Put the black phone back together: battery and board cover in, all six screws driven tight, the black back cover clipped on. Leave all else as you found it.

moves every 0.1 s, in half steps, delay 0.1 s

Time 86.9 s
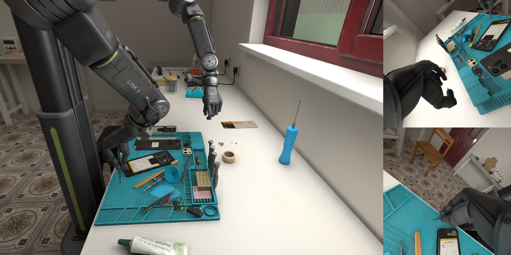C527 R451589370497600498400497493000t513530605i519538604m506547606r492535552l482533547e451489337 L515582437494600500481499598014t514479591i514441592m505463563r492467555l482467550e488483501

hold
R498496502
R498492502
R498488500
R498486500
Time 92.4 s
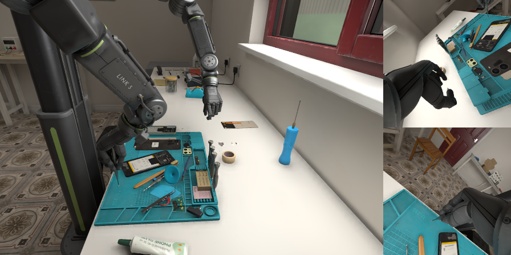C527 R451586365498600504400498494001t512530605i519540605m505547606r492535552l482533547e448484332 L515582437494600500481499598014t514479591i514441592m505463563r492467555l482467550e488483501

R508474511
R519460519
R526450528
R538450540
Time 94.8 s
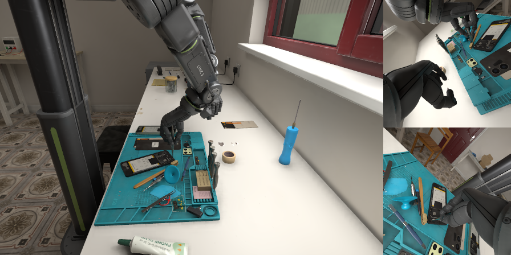C527 R486585397498600504400498494001t512530605i519540605m505547606r492535552l482533547e480488359 L515582437494600500481499598014t514479591i514441592m505463563r492467555l482467550e488483501

hold
hold
R498500500
R500502498
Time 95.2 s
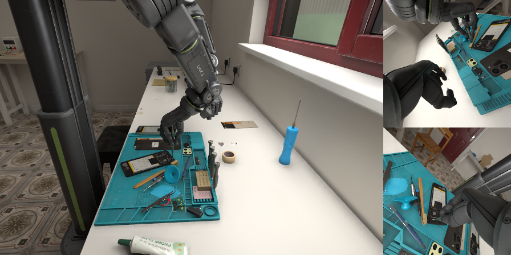C527 R485585397498600504400498494001t512530605i519540605m505547606r492535552l482533547e480488359 L515582437494600500481499598014t514479591i514441592m505463563r492467555l482467550e488483501

R498504498t500504499
hold
R498504500
hold
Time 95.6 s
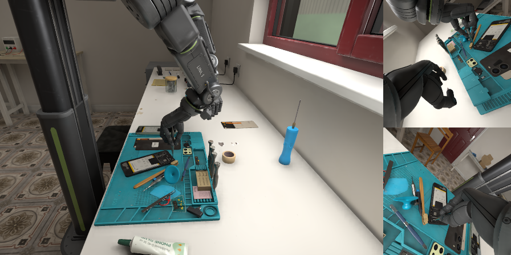C527 R486586397498600504400498494001t512530605i519540605m505547606r492535552l482533547e480488359 L515582437494600500481499598014t514479591i514441592m505463563r492467555l482467550e488483501

R498504502
R498504502
hold
hold
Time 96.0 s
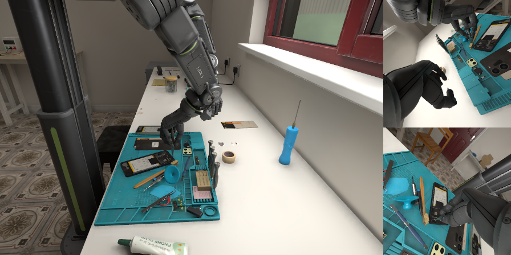C527 R486587396498600504400498494001t513530605i519540605m505547606r492535552l482533547e480489360 L515582437494600500481499598014t514479591i514441592m505463563r492467555l482467550e488483501

hold
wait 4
R498494502
R498490502
R498488502
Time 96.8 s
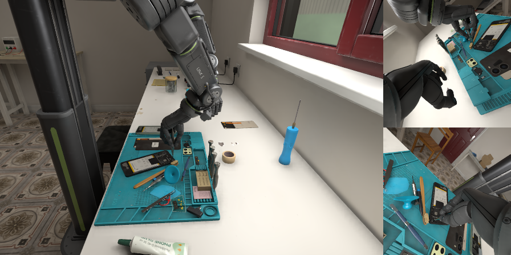C527 R486586396498600504400498494001t513530605i519540605m505547606r492535552l482533547e480488360 L515582437494600500481499598014t514479591i514441592m505463563r492467555l482467550e488483501

R497490504
hold
hold
hold
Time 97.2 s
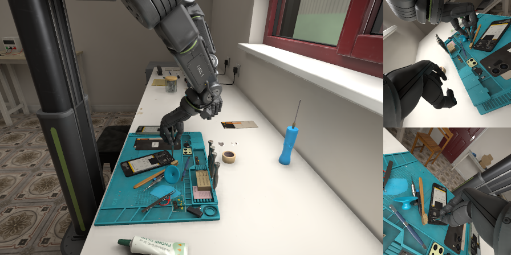C527 R485585397498600504400498494001t513530605i519540605m505547606r492535552l482533547e480488359 L515582437494600500481499598014t514479591i514441592m505463563r492467555l482467550e488483501

hold
hold
hold
hold
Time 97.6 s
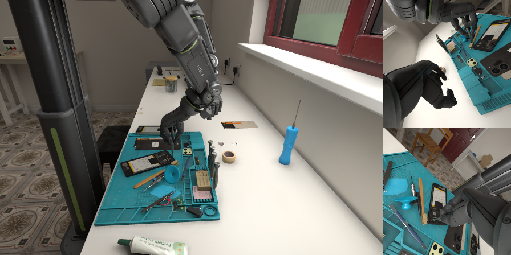C527 R485585397498600504400498494001t513530605i519540605m505547606r492535552l482533547e480488359 L515582437494600500481499598014t514479591i514441592m505463563r492467555l482467550e488483501

R498500500
R500500500
R500502500
R500502500
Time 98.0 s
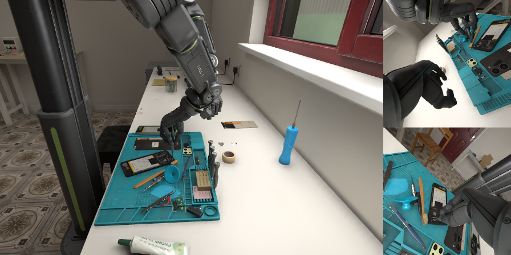C527 R486585397498600504400498494001t513530605i519540605m505547606r492535552l482533547e480488359 L515582437494600500481499598014t514479591i514441592m505463563r492467555l482467550e488483501

R498504502
R498504502
R498504502
R498504502
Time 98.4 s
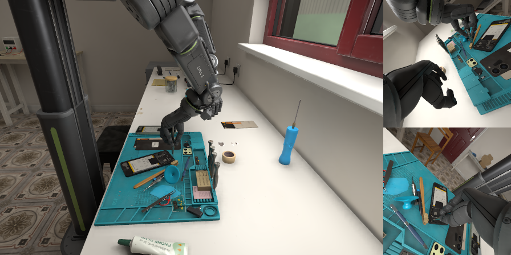C527 R486586396498600504400498494001t513530605i519540605m505547606r492535552l482533547e480489360 L515582437494600500481499598014t514479591i514441592m505463563r492467555l482467550e488483501

R498502502
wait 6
R498500502
R498502502500504500500
R498502502500520500500
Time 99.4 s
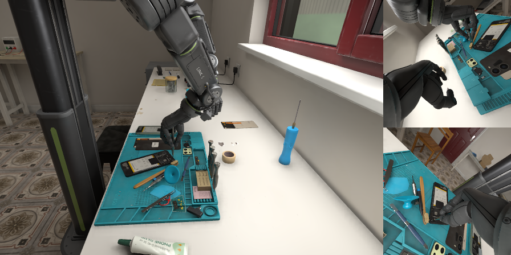C527 R486587397498600504400498494001t513530605i519540605m505547606r492535552l482533547e480489360 L515582437494600500481499598014t514479591i514441592m505463563r492467555l482467550e488483501

R496502501500538500500
R496500501500552500500
R496500499500560500500
R496500501500562500500e479496468
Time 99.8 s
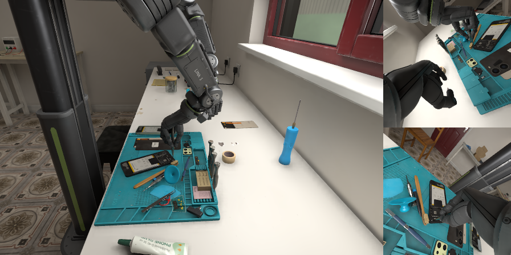C527 R486587397499600505401498514001t513530605i519540605m505547606r492535552l482533547e477489356 L515582437494600500481499598014t514479591i514441592m505463563r492467555l482467550e488483501

R496500501500564500500
R496500501500564500500
R495500503500562500500
R494500501500562500500
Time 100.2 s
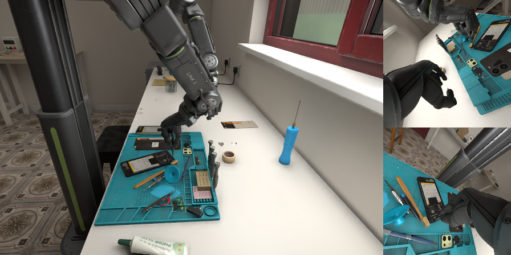C527 R485587397500600505412498547001t513530605i519540605m505547606r492535552l482533547e473489351 L515582437494600500481499598014t514479591i514441592m505463563r492467555l482467550e488483501

R495500503500562500500
R495500503500564500500
R495500503500564500500
R497500504500564500500e472492471
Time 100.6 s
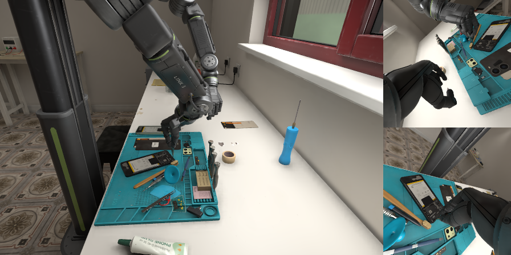C527 R485587397502600504433498574001t513530605i519540605m505547605r492535552l482533547e467488345 L515582437494600500481499598014t514479591i514441592m505463563r492467555l482467550e488483501

R495500503500562500500
R497500504500562498500
R495500503500564498500
R497500504500564498500
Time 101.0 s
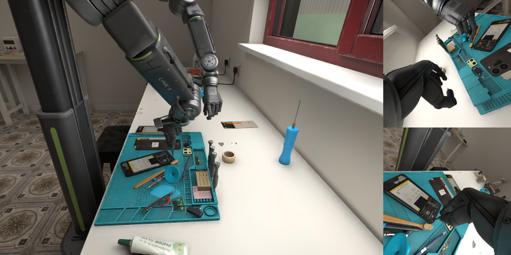C527 R485587398503600503462498593001t513530605i519540605m505547605r492535552l482533547e462487341 L515582437494600500481499598014t514479591i514441592m505463563r492467555l482467550e488483501

R497498504500564500500
R497498504500562500500
R497500506500562500500
R499500506500562500500
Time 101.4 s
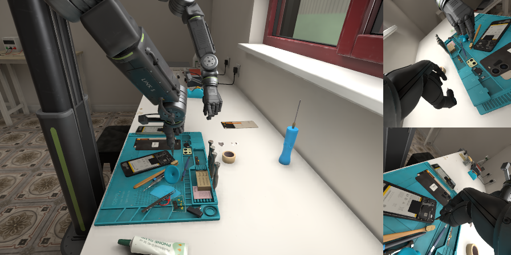C527 R484587398504600502496498600001t513530605i519540605m505547605r492535552l482533547e458485337 L515582437494600500481499598014t514479591i514441592m505463563r492467555l482467550e488483501

R499500508500562498500
R499498508502562498500e541476509
R499498506502564498500e543478513
R499498504500564500500
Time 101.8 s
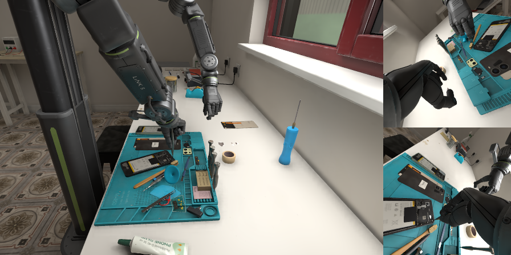C527 R485587399505600501531498595001t513530605i519540605m505547605r492535552l482533547e463482338 L515582437494600500481499598014t514479591i514441592m505463563r492467555l482467550e488483501

R500500502498562500500
R500500500498562500500
R500500500498562500500
R500498502498562500500
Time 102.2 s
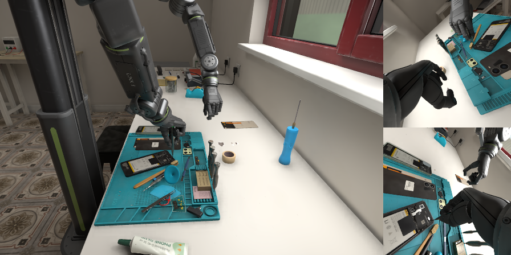C527 R485587399505600499562498579001t513530605i519540605m505547606r492535552l482533547e465482340 L515582437494600500481499598014t514479591i514441592m505463563r492467555l482467550e488483501

R500498502498562500500
R499500504500562500500
R499500504500562500500
R499500504500562500500
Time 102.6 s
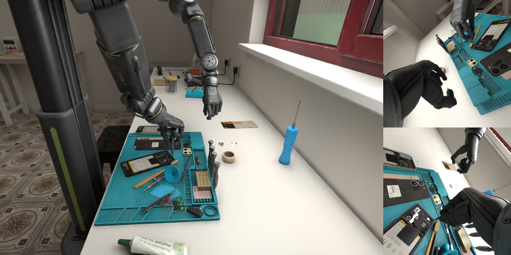C527 R485587399504600497585498553001t513530605i519540605m505547606r492535552l482533547e464486341 L515582437494600500481499598014t514479591i514441592m505463563r492467555l482467550e488483501

R502498502500562500500
R502498502500562500500
R500498502498562500500
R500500502498562500500
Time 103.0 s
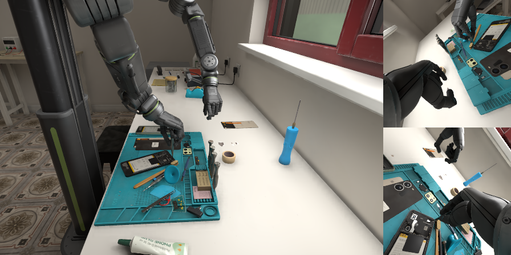C527 R486587399502600497598498520001t513530605i519540605m505547606r492535552l482533547e462490344 L515582437494600500481499598014t514479591i514441592m505463563r492467555l482467550e488483501

R501498504498562498500e473542518
R501498504500562498500e433556512
R500498502500558500500e405564509
R498500498498542500500
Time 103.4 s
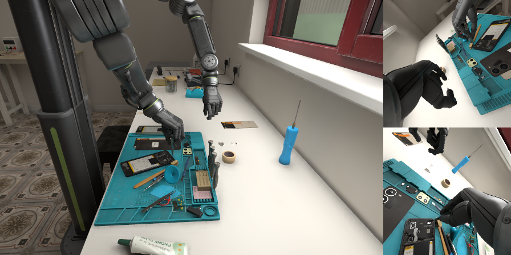C527 R486587400501600496599498486001t513530605i519540605m505547606r492535552l482533547e455498346 L515582437494600500481499598014t514479591i514441592m505463563r492467555l482467550e488483501

R497500493498524500500
hold
hold
hold
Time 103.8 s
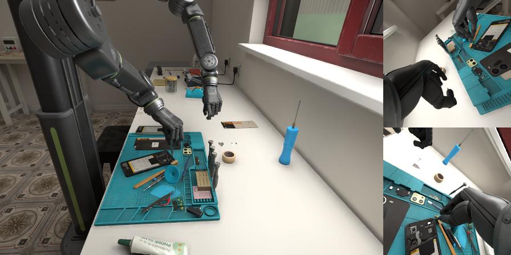C527 R486587399500600495596498472001t513530605i519540605m505547606r492535552l482533547e449501347 L515582437494600500481499598014t514479591i514441592m505463563r492467555l482467550e488483501

hold
hold
hold
hold
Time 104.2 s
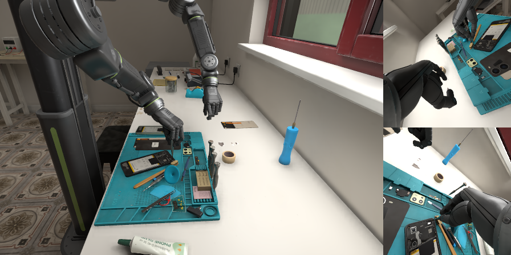C527 R486587399500600495596498472001t513530605i519540605m505547606r492535552l482533547e449501347 L515582437494600500481499598014t514479591i514441592m505463563r492467555l482467550e488483501

R500496502e494502499
R500492502e492502497
R500488502e490500496
R498486502e493498495
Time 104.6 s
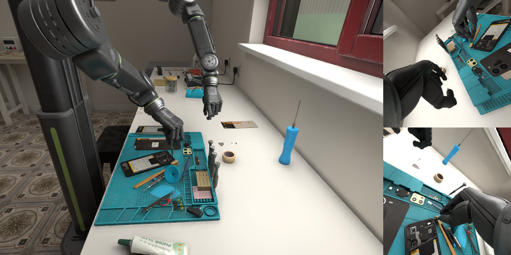C527 R486587399500600495596498472001t513530605i519540605m505547606r492535552l482533547e448501346 L515582437494600500481499598014t514479591i514441592m505463563r492467555l482467550e488483501

hold
hold
R498496502
hold
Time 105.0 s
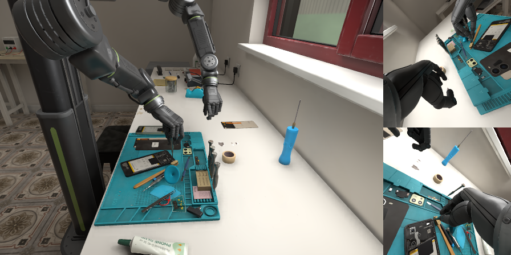C527 R486585399500600495596498472001t513530605i519540605m505547606r492535552l482533547e447501346 L515582437494600500481499598014t514479591i514441592m505463563r492467555l482467550e488483501

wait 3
R498498502500484500500e489496492
R498498502500466500500
R496498501500450500500
R494500501500440500500
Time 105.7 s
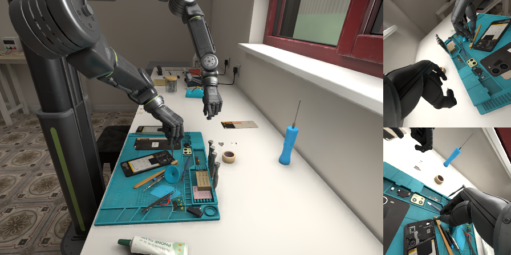C527 R486585399501600495598498482001t513530605i519540605m505547606r492535552l482533547e446499344 L515582437494600500481499598014t514479591i514441592m505463563r492467555l482467550e488483501

R494500501500432500500
R494500501500426500500
R494498501500416500500
R494498499500406500500
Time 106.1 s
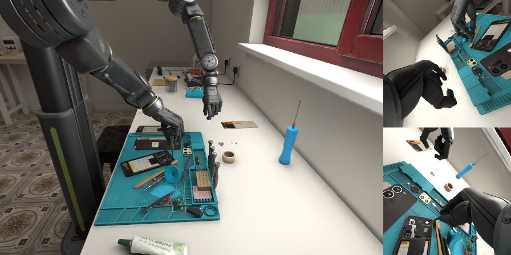C527 R486585399502600496598498519001t513530605i519540605m505547606r492535552l482533547e448493339 L515582437494600500481499598014t514479591i514441592m505463563r492467555l482467550e488483501

R492498497500396500500
R492498497502386500500
R492498497502378500500e566446494
R494498497502372500500e582450509
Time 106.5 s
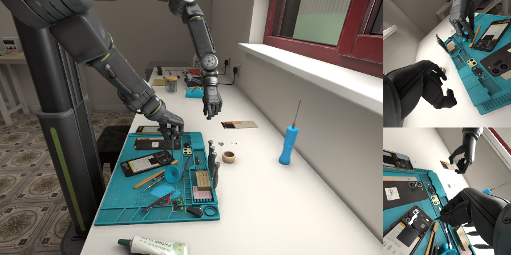C527 R485585399505600498571498570001t513530605i519540605m505547606r492535552l482533547e453486335 L515582437494600500481499598014t514479591i514441592m505463563r492467555l482467550e488483501

R495498493500366500500
R496500489498362502500
R496500487498362502500
R498500489498364502500
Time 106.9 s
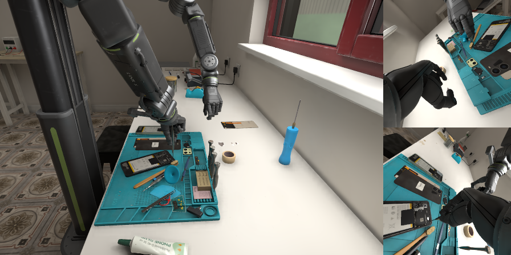C527 R485585399506600502506497600001t513530605i519540605m505547606r492535552l482533547e464481338 L515582437494600500481499598014t514479591i514441592m505463563r492467555l482467550e488483501

R501498492498368502500
R503498494498374502500e565510563
R505498497498382502500
R505498497498392500500
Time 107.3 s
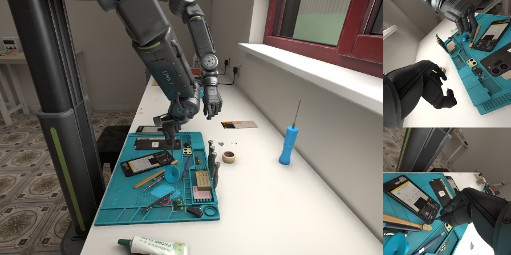C527 R484585397503600505438498579001t513530605i519540605m505547606r492535552l482533547e473483347 L515582437495600500481499598014t514479591i514441592m505463563r492467555l482467550e488483501

R504498499498402500500e554504565
R504498501498410500500
R504498501498420500500
R504498503498428500500
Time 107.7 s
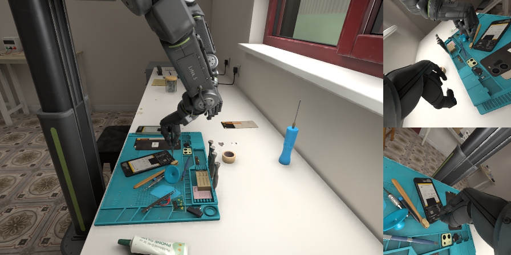C527 R485585396500600505406498535001t513530605i519540605m505547606r492535552l482533547e481483356 L515582437494600500481499598014t514479591i514441592m505463563r492467555l482467550e488483501

R502498502498436500500
R501498504500444500500
R502498502500460500500e521500532
hold
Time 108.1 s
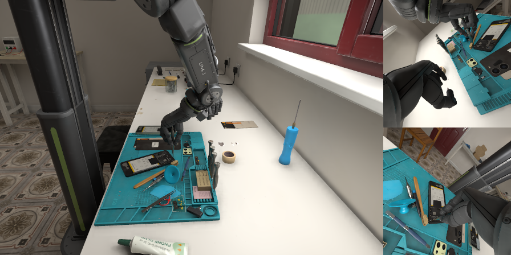C527 R486585397498600505400498500001t513530605i519540605m505547606r492535552l482533547e485483362 L515582437494600500481499598014t514479591i514441592m505463563r492467555l482467550e488483501

hold
hold
hold
hold
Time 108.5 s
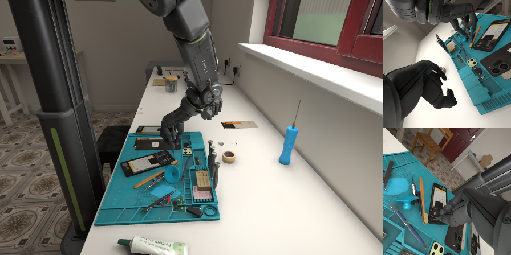C527 R486585396498600505400498494001t513530605i519540605m505547606r492535552l482533547e486483363 L515582437494600500481499598014t514479591i514441592m505463563r492467555l482467550e488483501

hold
R491498503
R485498506
R485500504
R489504504
R496506501
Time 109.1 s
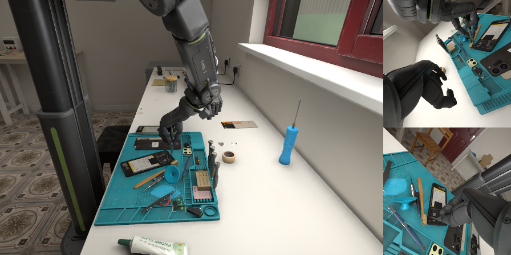C527 R484585397498600505400498494001t513530605i519540605m505547606r492535552l482533547e486483362 L515582437494600500481499598014t514479591i514441592m505463563r492467555l482467550e488483501

hold
R500502500
R500500500
R500500500
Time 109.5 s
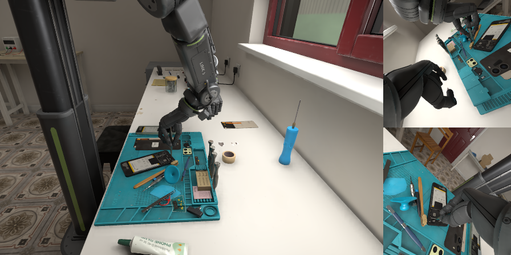C527 R484587397498600505400498494001t513530605i519540605m505547606r492535552l482533547e485484363 L515582437494600500481499598014t514479591i514441592m505463563r492467555l482467550e488483501

R502500500
hold
R500498500
R498496500
R498492500
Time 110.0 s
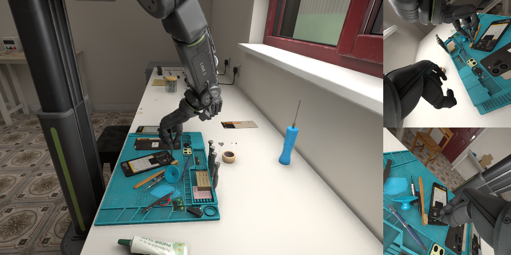C527 R485587397498600505400498494001t513530605i519540605m505547606r492535552l482533547e485484363 L515582437494600500481499598014t514479591i514441592m505463563r492467555l482467550e488483501

R498486500
R498482502
hold
R498490502
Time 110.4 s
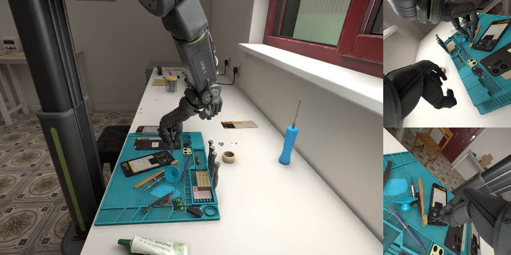C527 R485585396498600505400498494001t513530605i519540605m505547606r492535552l482533547e486482361 L515582437494600500481499598014t514479591i514441592m505463563r492467555l482467550e488483501

hold
hold
hold
hold
hold
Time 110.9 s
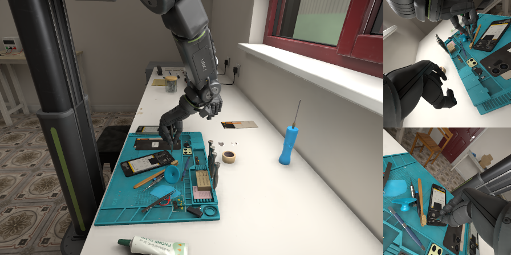C527 R485584396498600505400498494001t513530605i519540605m505547606r492535552l482533547e486482361 L515582437494600500481499598014t514479591i514441592m505463563r492467555l482467550e488483501

R500504502502500502500
R502508502504500503500
R502510502504500503500
R502510500
R500508500
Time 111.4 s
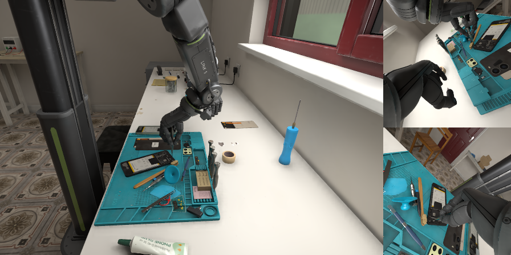C527 R485586397497600506400497494001t513530605i519540605m505547606r492535552l482533547e485484362 L515582437494600500481499598014t514479591i514441592m505463563r492467555l482467550e488483501

hold
R498502500
hold
R498500498
R498500498
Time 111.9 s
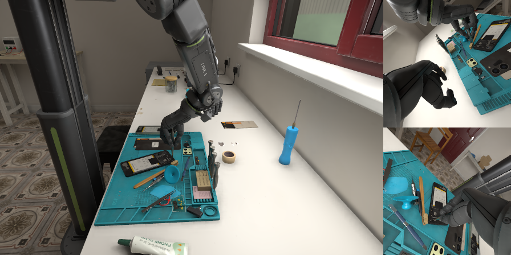C527 R485586396497600507400497494001t513530605i519540605m505547606r492535552l482533547e485484362 L515582437494600500481499598014t514479591i514441592m505463563r492467555l482467550e488483501

hold
R498498500
R498496500
R498492502
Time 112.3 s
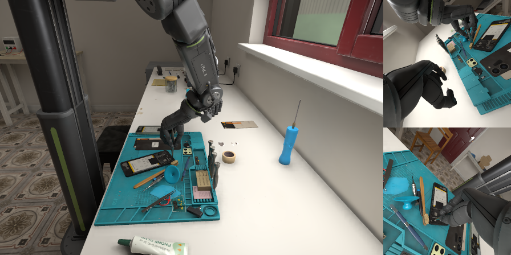C527 R485587396497600506400497494001t513530605i519540605m505547606r492535552l482533547e485484362 L515582437494600500481499598014t514479591i514441592m505463563r492467555l482467550e488483501

R497490504
R499488506
hold
R499494504
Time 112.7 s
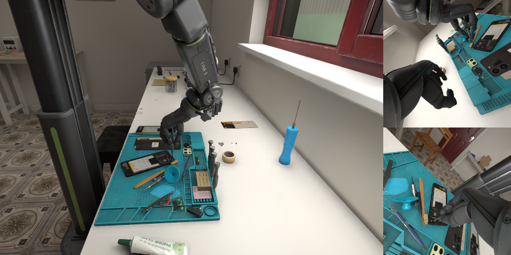C527 R485585396497600507400497494001t513530605i519540605m505547606r492535552l482533547e485483362 L515582437494600500481499598014t514479591i514441592m505463563r492467555l482467550e488483501

hold
hold
hold
hold
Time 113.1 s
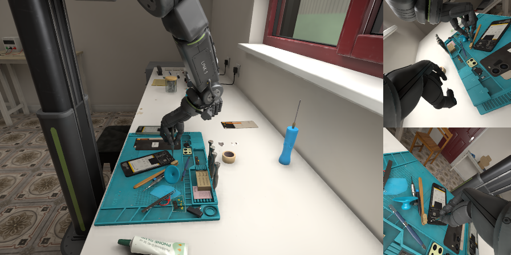C527 R486585396497600506400497494001t513530605i519540605m505547606r492535552l482533547e485483362 L515582437494600500481499598014t514479591i514441592m505463563r492467555l482467550e488483501

hold
R498500502
R498502502
R498504502
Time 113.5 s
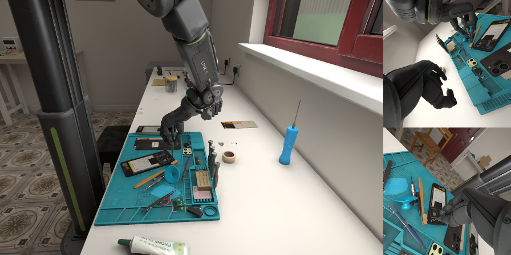C527 R486585396497600506400497494001t513530605i519540605m505547606r492535552l482533547e485483362 L515582437494600500481499598014t514479591i514441592m505463563r492467555l482467550e488483501

R498504502
hold
hold
hold
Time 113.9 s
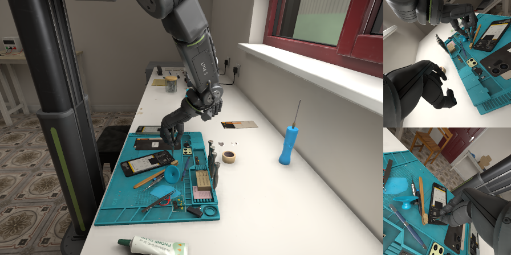C527 R486586396497600506400497494001t513530605i519540605m505547606r492535552l482533547e485484362 L515582437494600500481499598014t514479591i514441592m505463563r492467555l482467550e488483501

hold
hold
hold
hold
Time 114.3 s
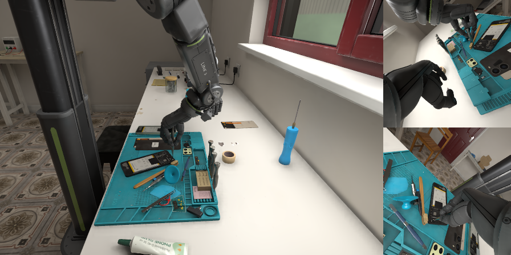C527 R486586396497600506400497494001t513530605i519540605m505547606r492535552l482533547e485484362 L515582437494600500481499598014t514479591i514441592m505463563r492467555l482467550e488483501

R498500502
hold
R498502502
R498502502
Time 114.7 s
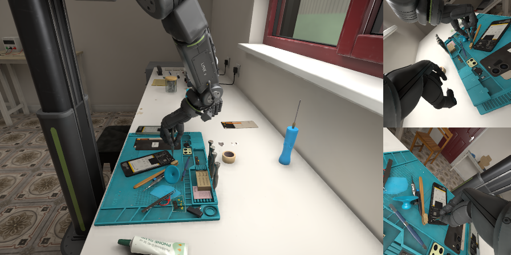C527 R486586396497600506400497494001t513530605i519540605m505547606r492535552l482533547e485484362 L515582437494600500481499598014t514479591i514441592m505463563r492467555l482467550e488483501

R498504502
hold
hold
hold
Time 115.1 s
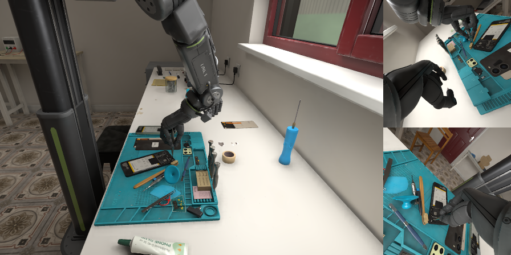C527 R486587397497600506400497494001t513530605i519540605m505547606r492535552l482533547e485485363 L515582437494600500481499598014t514479591i514441592m505463563r492467555l482467550e488483501

hold
hold
hold
hold
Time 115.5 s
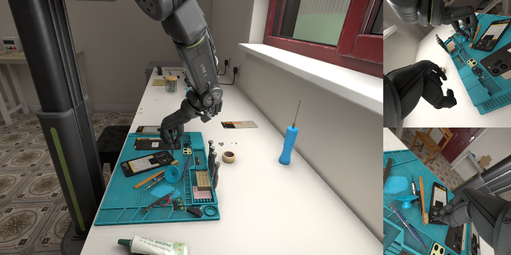C527 R486587397497600506400497494001t513530605i519540605m505547606r492535552l482533547e485485363 L515582437494600500481499598014t514479591i514441592m505463563r492467555l482467550e488483501

hold
hold
hold
R498496502
